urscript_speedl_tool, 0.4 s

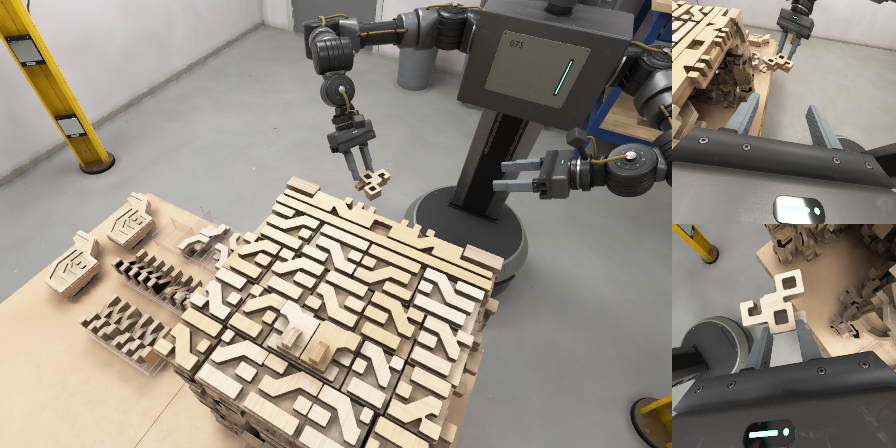R 80 657 738, 33 82 -46, -81 -1 -59, 33. L 358 532 593, -79 45 42, 50 9 86, 66. Camera 1047, 1 76 65, 100 -2 0

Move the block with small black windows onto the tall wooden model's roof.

speedl(in_tool([0.193, -0.090, 0.066, 0.35, 0.02, -0.53]), a=5) # right
rq_move(255) # right
speedl(in_tool([-0.043, -0.025, 0.113, -0.03, -0.36, -0.13]), a=5) # left
rq_move(123) # left
